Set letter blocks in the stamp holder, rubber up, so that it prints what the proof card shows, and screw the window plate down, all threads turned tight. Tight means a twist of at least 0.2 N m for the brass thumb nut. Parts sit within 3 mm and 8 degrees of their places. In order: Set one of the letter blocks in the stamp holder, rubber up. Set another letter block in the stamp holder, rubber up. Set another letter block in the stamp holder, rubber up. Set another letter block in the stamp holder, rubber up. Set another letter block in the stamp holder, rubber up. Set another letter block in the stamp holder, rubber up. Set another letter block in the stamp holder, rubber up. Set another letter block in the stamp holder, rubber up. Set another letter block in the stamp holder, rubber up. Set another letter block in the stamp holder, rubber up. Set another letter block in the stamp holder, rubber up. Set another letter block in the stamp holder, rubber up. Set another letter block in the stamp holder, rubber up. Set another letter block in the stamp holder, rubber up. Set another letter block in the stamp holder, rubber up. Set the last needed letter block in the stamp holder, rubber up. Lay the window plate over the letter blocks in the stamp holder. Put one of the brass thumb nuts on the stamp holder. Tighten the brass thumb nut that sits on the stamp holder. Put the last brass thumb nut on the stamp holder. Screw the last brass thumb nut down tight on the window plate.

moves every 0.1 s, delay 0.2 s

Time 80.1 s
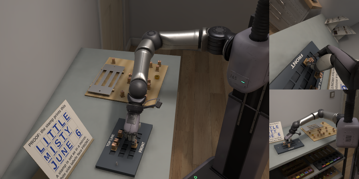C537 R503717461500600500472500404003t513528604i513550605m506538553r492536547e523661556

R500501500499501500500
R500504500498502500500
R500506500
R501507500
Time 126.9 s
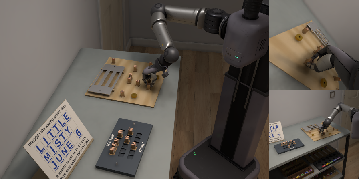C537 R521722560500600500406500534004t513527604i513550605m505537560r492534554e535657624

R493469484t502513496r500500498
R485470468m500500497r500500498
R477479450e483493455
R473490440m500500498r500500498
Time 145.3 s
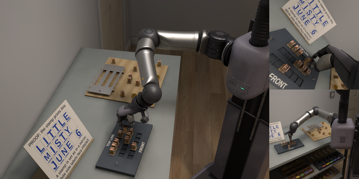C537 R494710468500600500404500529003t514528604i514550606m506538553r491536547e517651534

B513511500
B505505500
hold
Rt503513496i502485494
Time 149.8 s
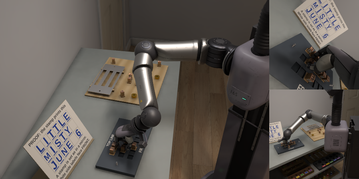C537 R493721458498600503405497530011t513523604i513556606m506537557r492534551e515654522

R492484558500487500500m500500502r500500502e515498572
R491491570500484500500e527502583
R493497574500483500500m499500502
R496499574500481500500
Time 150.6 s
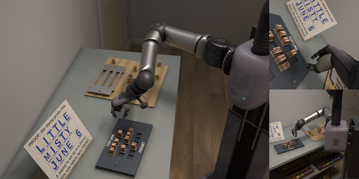C537 R489712499498600502400498496011t513523604i512556606m505537562r492534555e541656573

R509500575500474500500
R511500575500473500500
R512499573500472500500
R515498572500471500500
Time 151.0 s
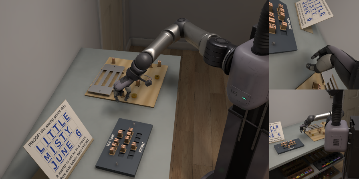C537 R491713522499600501405499469011t513523604i512556606m506537562r492534555e563659586

R518498570501469500500e539508503
R521498569500468500500e529517500
R524499567500466500500e518521498
R527499566499464500500
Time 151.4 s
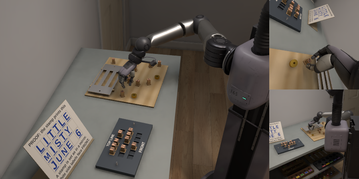C537 R496712549499600501421500438011t513523604i512556606m506537562r492534555e582658589

R531499566500463500500
R533499565500462500500
R535500564501461499500
R536500562501461499500e477494501
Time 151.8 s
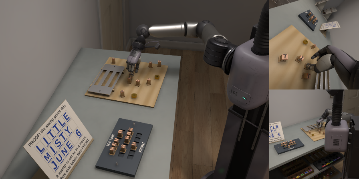C537 R507712577499600499458499409011t513523604i512556606m506537562r492534555e587664589

R536499558501462499500e477489500
R534499551501466499500e475480501
R527502540502473499500e478479500
R517508525502482499500e482488499
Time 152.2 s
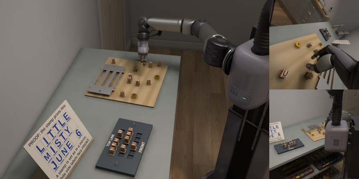C537 R520713600499600499503499400011t513523604i512556606m506537562r492534555e580660589

R508511512e487498499
R503508503501496499500
hold
R500501499
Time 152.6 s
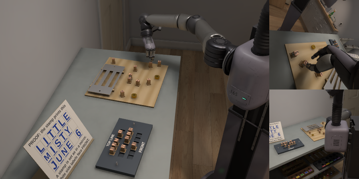C537 R525715609499600499523499403011t513523604i512556606m506537562r492534555e576658589

hold
hold
R500499498
hold
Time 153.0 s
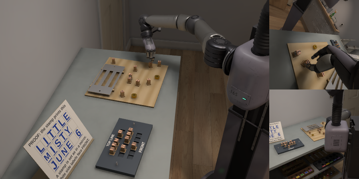C537 R526716609500600500524500403011t513523604i512556606m506537562r492534555e575658589

hold
R499503498
R499507498
R499511498
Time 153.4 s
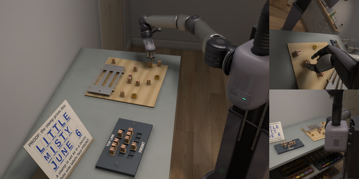C537 R526716609500600500524500403011t513523604i512556606m506537562r492534555e575658589

R499511499
R500509499
R499506498
R500503498
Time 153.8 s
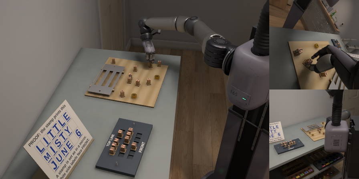C537 R525720609500600500524500403011t513523604i512556606m506537562r492534555e574659589

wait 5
R499499498
hold
hold
R500499498
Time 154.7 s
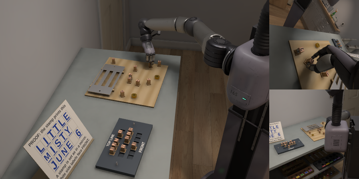C537 R525721609500600500524500403011t513523604i512556606m506537562r492534555e574660588

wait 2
Rt499504500i500495500
Rt500505500i501494500
Rt500505500i501493500
Rt500504500i501494500
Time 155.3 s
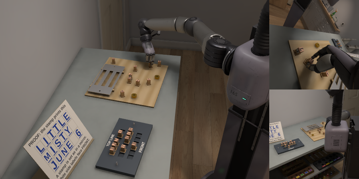C537 R525721609500600500524500403010t513523604i512555606m506537562r492534555e574660588

Rt500503499i501495498
Rt501509497i502490496m500500498r500500498
Rt501515495i502486494m500500497
Ri502487495r500500497
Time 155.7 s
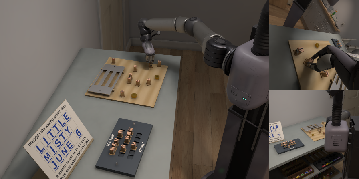C537 R525721609500600500524500403005t513526605i513550606m505537562r492534555e574660588

R500497498t501515495i502487495m500500497
R500485498t502515495r500500498
R498473496m500500497r500500498
R489468480500505500500
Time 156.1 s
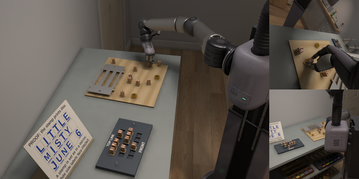C537 R525721609500600500524500403003t513527604i514549605m506537558r492534552e574659589

R478471462500511500500m500500497r500500498
R468481446500516500500e508486502
R464491437500519500500m500500498r500501498
R465497431500522500500
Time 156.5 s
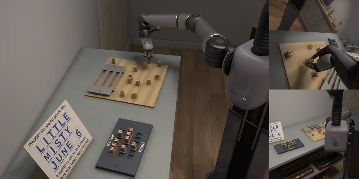C537 R521712603500600500519500402003t513527604i513549605m506537556r492534550e577656589

R468500428499525500500m500501498r500501498
R472499426499527500500
R475499424499529501500
R478499423500531501500
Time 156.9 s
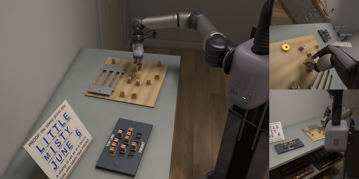C537 R508710577500600501489501401004t513527604i513549605m506538553r492535548e579652589

R482500423500532501500
R487500426499532501500e489483497
R491499428499532501500e483477495
R495499434499530501500e477473492
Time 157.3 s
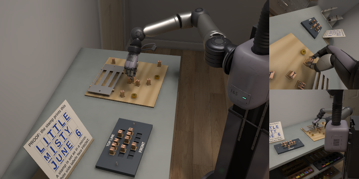C537 R501710554501600502458502409004t513527604i513549605m506538553r492535547e578648589

R499499440499527501500e471476489
R501500444498525500500e471496492
R503500442498527500500e467522494
R503500438499531501500e455538489
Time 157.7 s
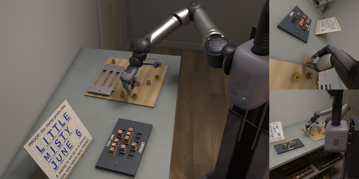C537 R498710530501600502428502431004t513527604i513549605m506538553r492535547e571639587

R504498434500536502500
R506497429500540502500
R510497426500542502500
R514497426500542502500
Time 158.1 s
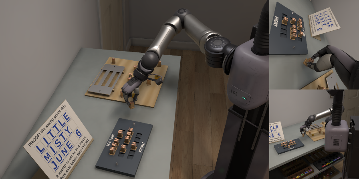C537 R500710506502600501406502466004t513527604i513549605m506538553r492535547e548651579

R516500432500538502500
R515507445500530501500
R511515462500521501500e475519442
R507518481500512500500e489514469
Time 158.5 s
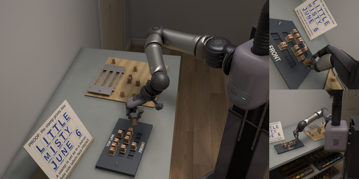C537 R504710483500600500400500510004t513527604i513549605m506538553r492535547e526658556

R503516493e497511486
R501510499e499503497
R501505500t503515495r500501500e500501501
Re500500501
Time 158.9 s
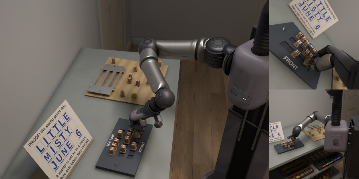C537 R507715473500600500404500529004t513527604i513549605m506538553r492535547e519663541

hold
hold
hold
R501499499
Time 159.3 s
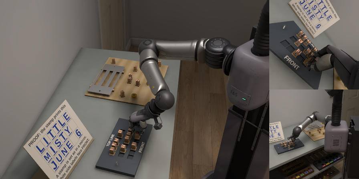C537 R507717473500600500404500529004t514527604i513549605m506538553r492536547e519663541

hold
R501500499
R501502499501499501500
R501505499502498501500
R501506499
R501507500
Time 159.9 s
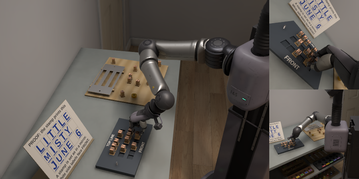C537 R507717473500600500404500529004t514527604i513549605m506538553r492536547e519663541

R501507500
R501506500
R501504499
R501504499
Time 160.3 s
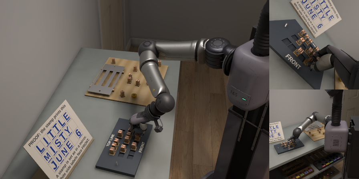C537 R507720473499600502404499527004t514527604i513549605m506538553r492536547e519664540

hold
hold
Rt502512496i502489496
Rt501505499i501495499
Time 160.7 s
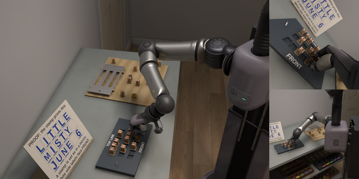C537 R507721473499600502404499527004t514527604i513550605m506538553r492536547e519664540

Rt500499500i500501500
Rt500498500i500501500
Rt500497500i499502500
Rt500496500i499503500
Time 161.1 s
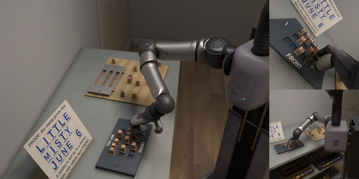C537 R507721473499600502404499527005t514527604i514551606m506538553r492536547e519664540

hold
Rt500499500i500503500m500500502r500499503
Rm500499506r500499504
Rt499500500m500499504r500499504
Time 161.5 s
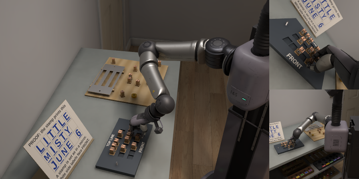C537 R507721473499600502404499527010t513523604i513554606m506538552r492536547e519665540

Rm500499505r500499504
R500489500m500500504r500499504
R499477502m500500504
R490468515500495500500r500500502
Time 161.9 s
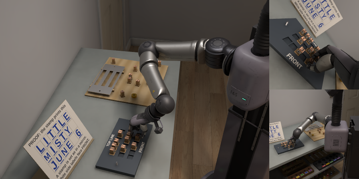C537 R507721473499600502404499527011t513523604i513556606m506537558r492535552e519665540

R479466531500489500500
R471468547500483500500m499500501
R468472556500479500500
R470477561500475500500m500500501
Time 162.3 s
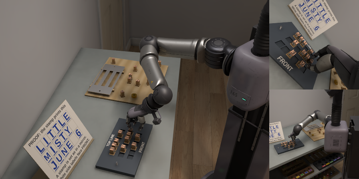C537 R502710480499600502402499519011t513523604i513556606m506537561r492534555e524658554

R475481564500471500500e566486565
R483485568500466500500e574485557
R490489570500462500500e575484546
R499493568500461500500e571487535
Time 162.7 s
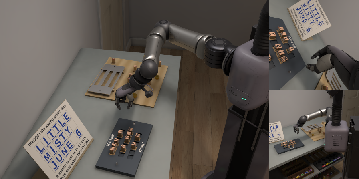C537 R492703499500600501400500492011t513523604i513556606m505537562r492534555e539654572

R506496563499462501500
R512499558499462501500
R518504556500461501500
R524507555500459501500
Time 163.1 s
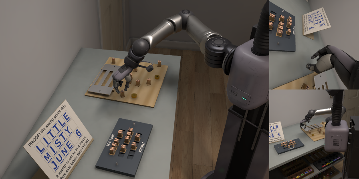C537 R491701524501600501414501448011t513523604i513556606m506537562r492534555e564649586

R532511555500456500500
R538513555499454500500
R543516552500453499500
R546518548500454499500e512514500
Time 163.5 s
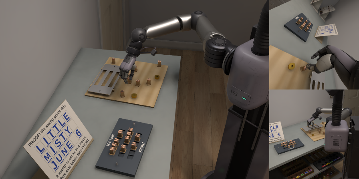C537 R499703544499600501449500414011t513523604i513556606m506537562r492534555e578653589

R544518542500459499500
R539517535500465499500
R527516524501476499500
R516516513502485499500
